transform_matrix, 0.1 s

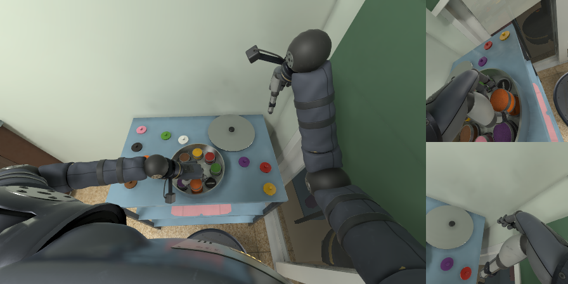R 574 -54 372, 0 0 -100, 100 0 0, 96, tips 15 -12 123, 21 106 124, 4 106 125, -13 107 122, -28 104 102. L 331 152 79, 0 0 -100, -57 82 0, 29, tips 16 -16 124, 15 -75 125, 7 -45 63, -10 -43 56, -22 -42 51. Base. Camera 120 19 719, 55 15 -82, 27 -96 0
right matrix: 0.000 1.000 -0.001 0.574 1.000 0.000 0.000 -0.054 0.000 -0.001 -1.000 0.372; gripper: 0.096; thumb: 0.015 -0.012 0.123; index: 0.021 0.106 0.124; middle: 0.004 0.106 0.125; ring: -0.013 0.107 0.122; little: -0.028 0.104 0.102
left matrix: -0.819 -0.574 0.002 0.331 -0.574 0.819 -0.001 0.152 -0.001 -0.002 -1.000 0.079; gripper: 0.029; thumb: 0.016 -0.016 0.124; index: 0.015 -0.075 0.125; middle: 0.007 -0.045 0.063; ring: -0.010 -0.043 0.056; little: -0.022 -0.042 0.051
base: 0.000 0.000 0.000

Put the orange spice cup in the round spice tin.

right matrix: 0.000 1.000 -0.001 0.574 1.000 0.000 0.000 -0.053 0.000 -0.001 -1.000 0.372
left matrix: -0.818 -0.575 0.004 0.330 -0.575 0.818 -0.002 0.153 -0.002 -0.003 -1.000 0.052; gripper: 0.014; thumb: 0.017 -0.035 0.121; index: 0.017 -0.057 0.121; little: -0.021 -0.042 0.051
